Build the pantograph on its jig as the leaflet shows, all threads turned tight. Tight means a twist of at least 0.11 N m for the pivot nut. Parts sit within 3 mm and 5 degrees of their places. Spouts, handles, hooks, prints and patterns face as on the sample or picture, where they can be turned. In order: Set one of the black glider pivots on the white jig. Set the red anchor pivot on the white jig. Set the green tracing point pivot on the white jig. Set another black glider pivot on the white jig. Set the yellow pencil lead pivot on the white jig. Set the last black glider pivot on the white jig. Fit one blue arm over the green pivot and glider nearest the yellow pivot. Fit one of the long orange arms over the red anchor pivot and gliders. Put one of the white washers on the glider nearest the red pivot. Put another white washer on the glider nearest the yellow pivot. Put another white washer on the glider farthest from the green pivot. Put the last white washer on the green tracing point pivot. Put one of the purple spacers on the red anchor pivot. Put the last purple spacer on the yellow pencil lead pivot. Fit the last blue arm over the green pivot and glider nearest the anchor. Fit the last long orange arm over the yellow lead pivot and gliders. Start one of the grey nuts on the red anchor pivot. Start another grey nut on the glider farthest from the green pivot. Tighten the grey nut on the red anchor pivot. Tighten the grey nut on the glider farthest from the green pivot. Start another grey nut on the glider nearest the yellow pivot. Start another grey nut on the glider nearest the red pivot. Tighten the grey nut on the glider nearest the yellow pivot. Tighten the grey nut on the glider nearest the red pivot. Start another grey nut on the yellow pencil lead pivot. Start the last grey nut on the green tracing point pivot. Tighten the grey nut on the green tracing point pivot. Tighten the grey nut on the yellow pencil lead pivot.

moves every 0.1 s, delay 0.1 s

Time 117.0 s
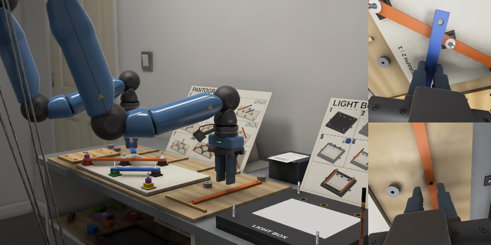C510 R526600557500600500565500424028e449552538 L450591639500600501401500484017e374553619

L490495453499515500500
L493501462499513500500
L496507477500508500500
R500500500 L498510490500504500500
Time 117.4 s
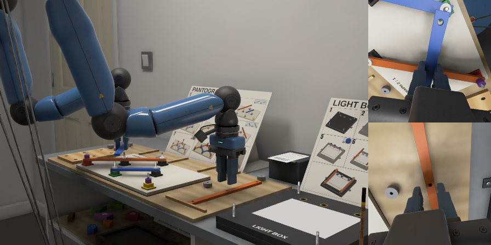C510 R526600557500600500565500424028e449551538 L445589619500600500400500507017e368554614

L500507497
hold
hold
hold
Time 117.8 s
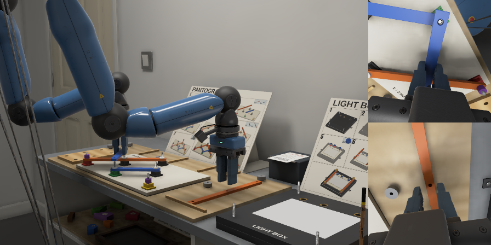C510 R526600557500600500565500424028e449551538 L444592616500600500401500511017e367554614

hold
L500501500
L500503500
L499505500
L499505500
L500505500
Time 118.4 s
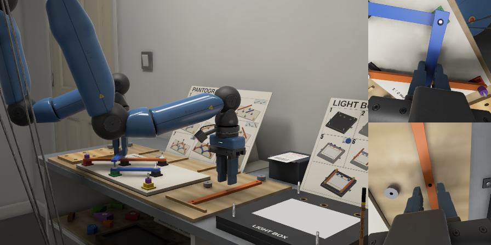C510 R526600557500600500565500424028e449551538 L444593616500600500401500511017e367554614

L500505500
L500505500
L500505500500499500500
L500505500
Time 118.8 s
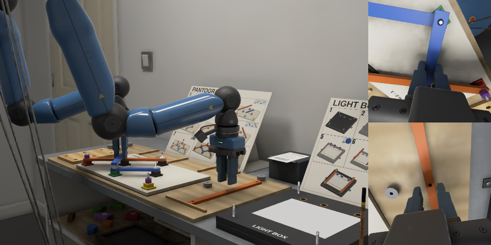C510 R526600557500600500565500424028e449551538 L444595616500600500401500511017e366555614

L499505500
L499503500
L500501500
hold
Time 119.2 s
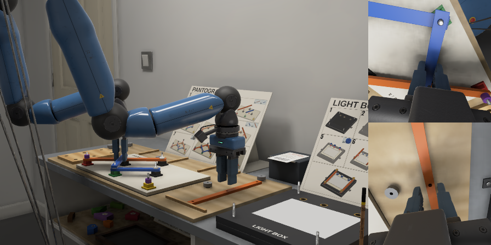C510 R526600557500600500565500424028e449551538 L444597616500600500401500510017e366555614

hold
R500504499 L500500500500500500520
R500509499
R500513499
R500515500
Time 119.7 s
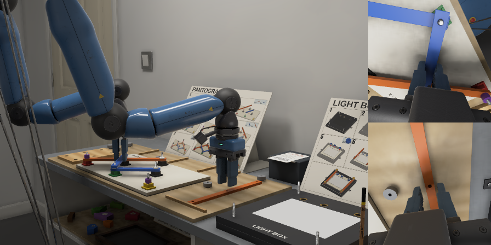C510 R526602557500600500565500424028e449552538 L444597616500600500401500510017e366555614

R499512500
R500507500
R500504500
R500502500
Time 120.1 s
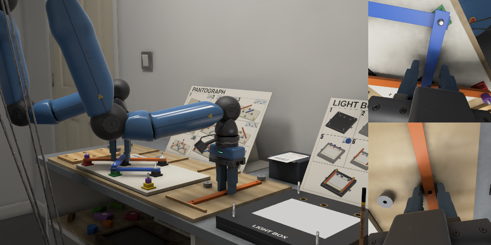C510 R526607557500600500565500424028e449552538 L444598616500600500401500510037e366555614

hold
hold
R500500500500500500472
hold
hold
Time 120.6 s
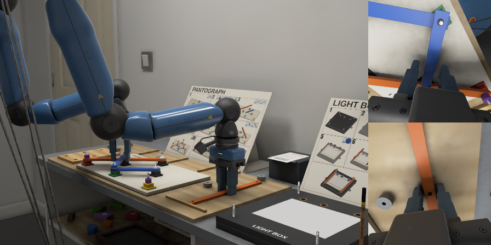C510 R526608557500600500565500424028e449552538 L444598616500600500401500510037e366555614

hold
hold
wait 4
R500498500 L500499500
R499492500 L500492500
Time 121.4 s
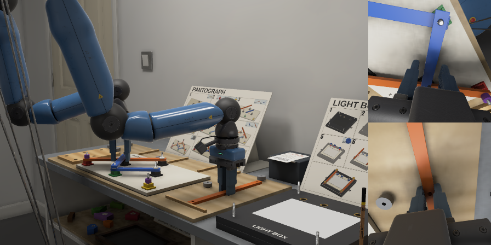C510 R526608557500600500565500424017e449552538 L444598616500600500401500510037e366555614

R497486502500499500500 L500485502500499500500
R487484509500495501500 L497482511500492500500
R475484516500490501500 L493484522500484500500
R464486523500486500500 L489492535500474500500
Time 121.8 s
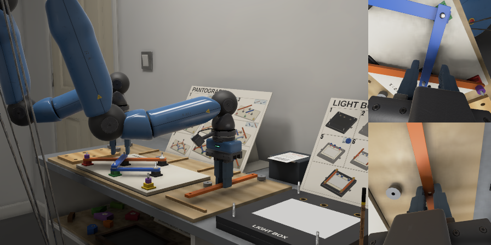C510 R523602560500600500569500428017e447552538 L444591619500600500400500502037e367554614

R458488528500483500500 L486501545500466500500
R456489530500482500500 L485505549500462500500
R456490530500482501500 L485505550500461500500
R456491529500482501500 L485506551500461501500
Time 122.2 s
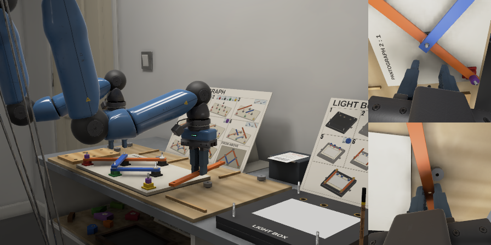C510 R505596573501600499585499448017e436554537 L438591639500600500412500452037e365555616

R457490528501483501500 L485506551501461501500
R457490529501483501500 L486506551501461500500
R457490529500482501500 L485506551501461500500
R461492526500484500500 L485505551501462500500
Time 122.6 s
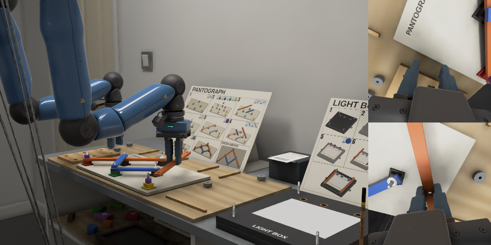C510 R487592586500600500596500472017e429555535 L433594662500600499454500411037e366554620

R468496521500487500500 L485505551501462500500
R480501514501492501500 L486506551500461500500
R490505508501496501500 L486506550500461500500
R496504504 L486505549501462501500
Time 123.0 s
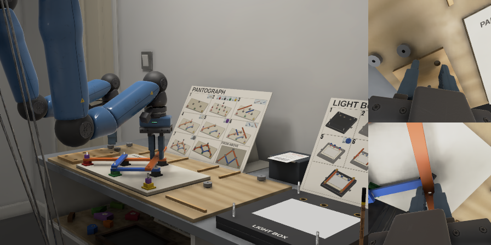C510 R475591594500600500599500488017e427555535 L427597684500600499511499401037e370553628

L486505547501464501500
L488504541501469500500
L491503533501475500500
L494502522500483500500
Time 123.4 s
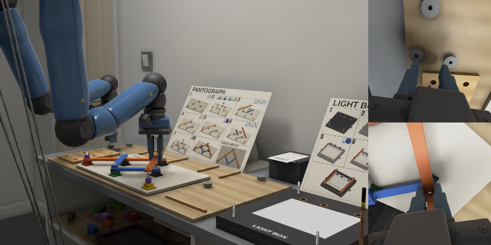C510 R474592595500600500599500489017e427555535 L422599702500600500555500416037e374549639

R500500499 L496501513500490500500
L498500506501495500500
hold
hold
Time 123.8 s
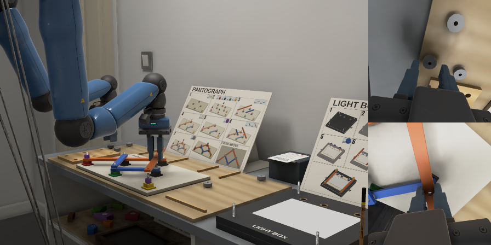C510 R474592595500600500599500489017e426555534 L421600709500600500570500428037e375548644

hold
hold
R500501500500499500500
R499503500
R499505500
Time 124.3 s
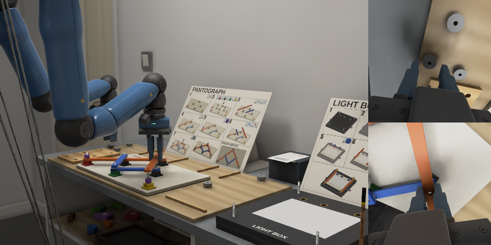C510 R474592595500600500599500489017e426555534 L421600709500600500569500428037e375548643

R500505500
R500505499
R500505499
R500505500
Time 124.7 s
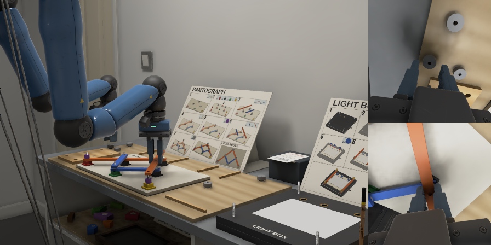C510 R474594595500600500599500490017e426555534 L421600709500600500569500428037e375548643

R500505500
R500505500
R500504500
R500503500
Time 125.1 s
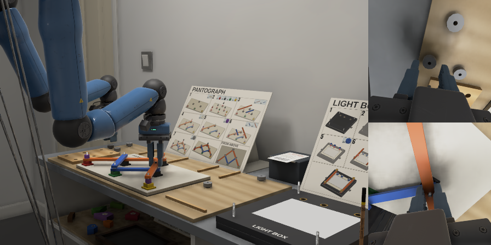C510 R474597595500600500599500490017e426555533 L421600709500600500569500428037e375548643

hold
hold
R500500500500500500520
hold
hold
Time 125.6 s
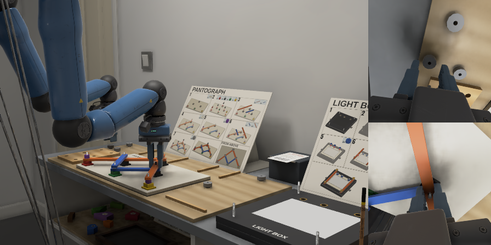C510 R474598595500600500599500490017e426555533 L421600709500600500569500428037e375548643

hold
hold
hold
R500499500
R500492500
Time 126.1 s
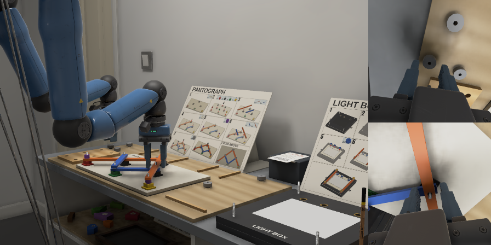C510 R474598595500600500599500490037e426555533 L421600709500600500569500428037e375548643

R500483500
R503477498501498499500
R508477495502495498500
R520488489501488499500
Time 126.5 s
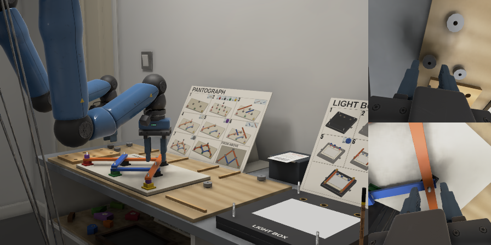C510 R475591594501600501600499491037e426555534 L421600709500600500569500428037e375548643

R533502483498481501500
R542511478498477501500 L501500500
R546514476499474500500
R547516475499473500500
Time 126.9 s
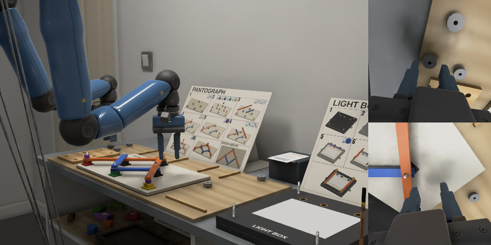C510 R487590587500600501599500516037e430555536 L421600709500600500569500428037e375548643

R546516476499474500500
R541514479500476499500
R534512482500480499500
R524508487499486499500
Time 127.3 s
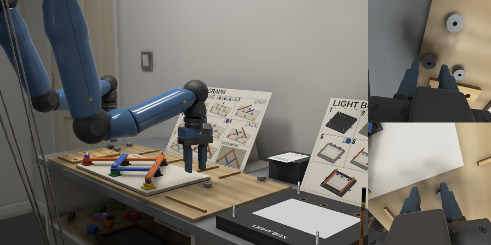C510 R507597576499600501585500552037e438554539 L421600709500600500569500428037e375548643

R514504492499492499500
R506502497500496499500
hold
hold
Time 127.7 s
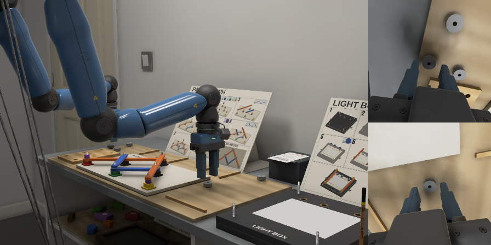C510 R514600572500600500576500564037e442553539 L421600709500600500569500428037e375548643

hold
hold
R500503500 L500503500
R499507500 L500507501
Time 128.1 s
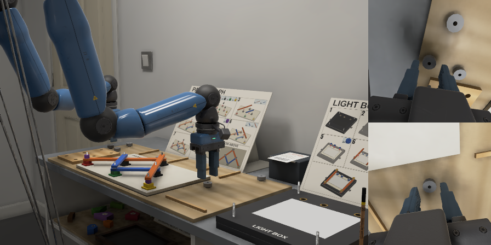C510 R514600572500600500576500565037e442553539 L421600709500600500569500428037e375548643

R499512499 L500512501
R500514500 L500514500
R500511500 L500511500
R500507500 L500507500
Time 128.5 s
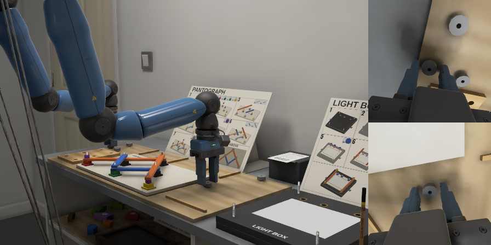C510 R513605572500600500576500565037e441553539 L421605709500600500569500428037e375548644

R500504500 L500503500
L499502499
hold
L500500500
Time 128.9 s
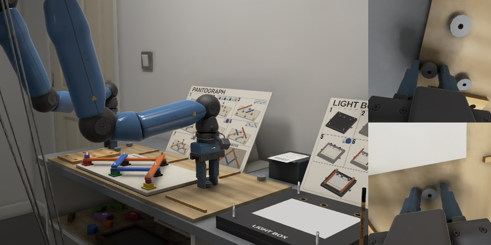C510 R513607572500600500576500565037e441553539 L421607709500600500569500428037e375548643

R500500499500500500463 L500499500500500500463
hold
L500500500
hold
hold
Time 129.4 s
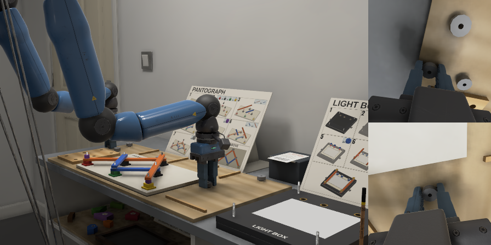C510 R514607572500600500576500564026e441553539 L421607709500600500569500428026e375548643

hold
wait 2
R498494503500498500500 L500493497500498500500
R495488507500494500500 L499487491500493500500
R487486518500484500500 L498486478500480500500
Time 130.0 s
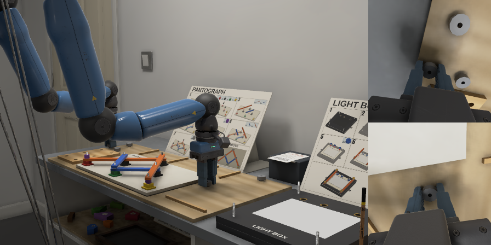C510 R513605573500600500575500566025e441553539 L421605708500600500571500430025e375548643

R478486529500473500500 L498487464500467500500
R473487537500466500500 L497489453500459500500
R471488541500463501500 L496490448499454500500
R470489543500461501500 L496491447499452500500
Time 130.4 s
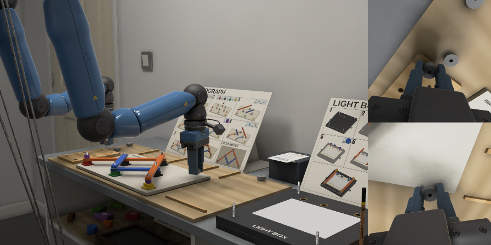C510 R504599587500600499541500591025e439554541 L419599691500600501597500474025e370552632

R470489543501461500500 L497492447500452500500
R471489543501461500500 L497492446500452500500
R471489542500462501500 L497492447499452499500
R471489541500463501500 L497492448499453499500
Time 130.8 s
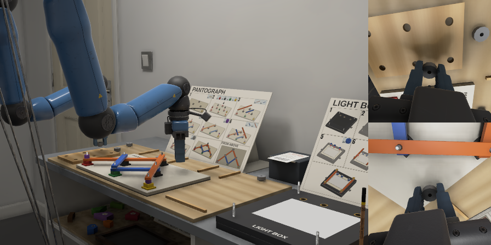C510 R492595606501600500482501598025e439553547 L417595668500600501589500545025e360555618

R472490539501464501500 L497492449499454500500
R477492533501470500500 L496492451499455500500
R481495527500475500500 L497493452499457500500
R487498519500482500500 L498494457499462500500
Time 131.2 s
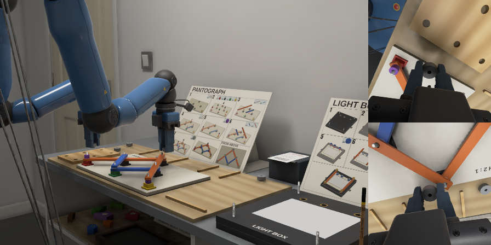C510 R481591622500600500437501578025e440551556 L414592646500600500540500592025e348555610

R492502512501490501500 L498496463500467500500
R496503506501495501500 L499499473500475500500
R499501501500498500500 L499502484499485500500
L500503493499493500500
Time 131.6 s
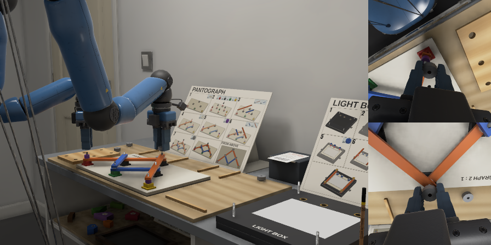C510 R478591627500600500426500567025e440550559 L413591632500600501497499600025e340554609

R500500500 L500501497
L500500499
hold
hold
hold
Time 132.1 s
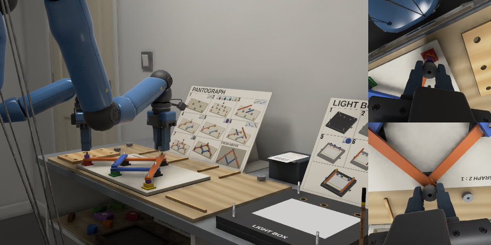C510 R478591627500600500426500567025e440550559 L413591631500600500494500600025e339554609

R500501499 L500501500
R500503499 L501503500500499500500
R500505499 L501505500
R500505500 L500505500
R500504500 L500505500
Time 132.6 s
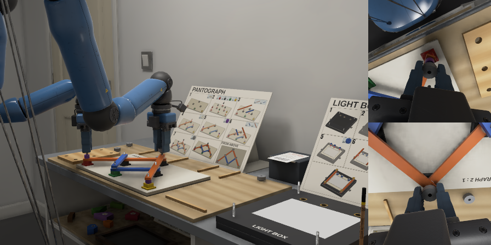C510 R478593627500600500426500567025e439550559 L413592631500600500493500600025e339554609

R499504500 L500504500
R499503500 L500503500
hold
hold
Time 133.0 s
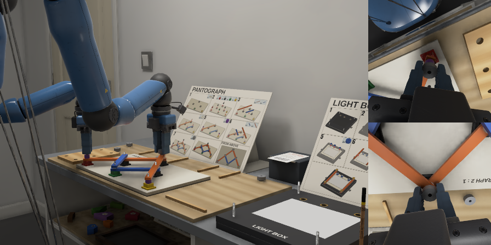C510 R478594627500600500426500567025e439550558 L413594631500600500493500600025e339554609

R500502500500525500500 L500502500500525500500
R500502500500550500500 L500502500500550500500
R500501500500559500500 L500502500500559500500
R500501500500560500500 L500502500500560500500
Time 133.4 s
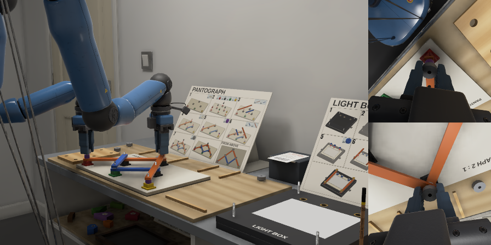C510 R478594627500600500465500594025e439550558 L413594631500600500539500592025e339554609

R500501500500560500500 L499502500500560500500
R500501500500560500500 L499502500500560500500
R500501500500560500500 L500502500500560500500
R500501500500559500500 L500502500500559501500
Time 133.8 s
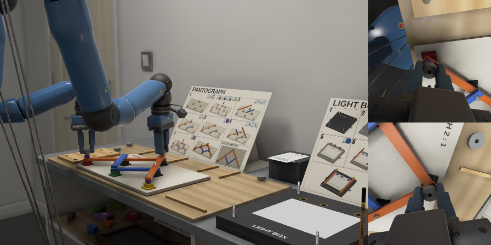C510 R478594627500600500552500585025e439550558 L413594631500600500596499527025e338554609

R500501500500559500500 L500501501500560501500
R500501500500560501500 L499501501500560500500
R500501499500560501500 L499501500500560500500
R500501499500560500500 L500501500500560500500
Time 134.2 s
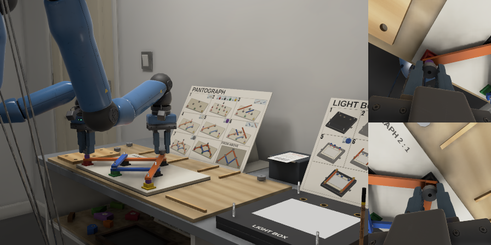C510 R478594627500600500599500513025e439550558 L413594631500600500581500442025e339554609

R500501500500559500500 L500501501500559500500
R500501500500559500500 L500501501500559500500
R500501500500559500500 L500501500500560500500
R500501500500559500500 L500501500500560500500
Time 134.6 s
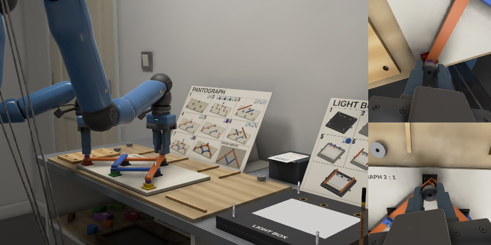C510 R478594627500600500572500430025e439550558 L413594631500600500505500400025e339554609

R500501500500559500500 L500501500500560500500
R500501500500560500500 L500501500500560500500
R500501500500560500500 L501501500500560500500
R500501500500559500500 L501501500500560500500
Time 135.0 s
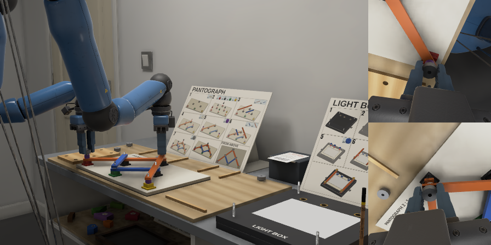C510 R478594627500600500490500401025e439550558 L413594631500600500425500434025e339554609

R500501500500559500500 L500501500500560500500
R500501500500559500500 L500501500500560500500
R500501500500559500500 L500501500500560500500
R500501500500559500500 L500501500500560500500
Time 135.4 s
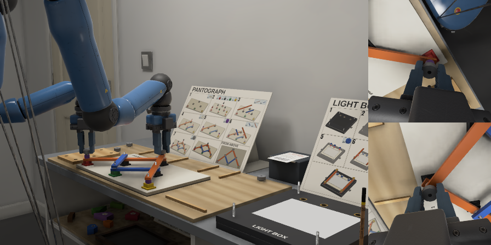C510 R478594627500600500416500445025e439550559 L413594631500600500402500517025e339554609

R500501500500559500500 L500501500500559500500
R500501500500556500510 L500501500500556500510
R500501500500536500500 L500501500500536500500
R500501500500514500500 L500501500500515500500
